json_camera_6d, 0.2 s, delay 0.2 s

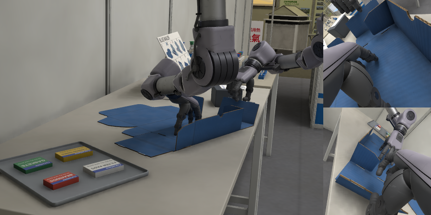R 282 -19 1584, -17 98 10, -72 -5 -70, 23, tips 17 22 105, 24 76 110, 5 44 74, -11 40 66, -27 38 59. L 86 69 1436, -3 97 25, -63 18 -76, 96, tips 16 14 122, 26 -106 124, 5 -118 123, -16 -106 122, -40 -102 103. Base. Camera 1242, 3 -97 -24
{"right": {"position": [0.282, -0.019, 1.584], "rotation": [0.676, 0.196, -0.710, -0.716, -0.054, -0.696], "gripper": 0.023, "thumb": [0.017, 0.022, 0.105], "index": [0.024, 0.076, 0.110], "middle": [0.005, 0.044, 0.074], "ring": [-0.011, 0.040, 0.066], "little": [-0.027, 0.038, 0.059]}, "left": {"position": [0.086, 0.069, 1.436], "rotation": [0.778, 0.180, -0.602, -0.627, 0.180, -0.758], "gripper": 0.096, "thumb": [0.016, 0.014, 0.122], "index": [0.026, -0.106, 0.124], "middle": [0.005, -0.118, 0.123], "ring": [-0.016, -0.106, 0.122], "little": [-0.040, -0.102, 0.103]}, "base": [0.000, 0.000, 0.000]}

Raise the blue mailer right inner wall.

{"right": {"position": [0.278, -0.009, 1.579], "rotation": [0.676, 0.196, -0.710, -0.714, -0.063, -0.697], "gripper": 0.028, "thumb": [0.014, 0.017, 0.110], "index": [0.023, 0.076, 0.110], "middle": [0.005, 0.044, 0.074], "ring": [-0.011, 0.040, 0.066], "little": [-0.027, 0.038, 0.058]}, "left": {"position": [0.084, 0.083, 1.433], "rotation": [0.774, 0.176, -0.608, -0.632, 0.168, -0.756], "gripper": 0.095, "thumb": [0.013, 0.008, 0.123], "index": [0.026, -0.105, 0.124], "middle": [0.005, -0.105, 0.126], "ring": [-0.016, -0.106, 0.122], "little": [-0.040, -0.102, 0.103]}, "base": [0.000, 0.000, 0.000]}
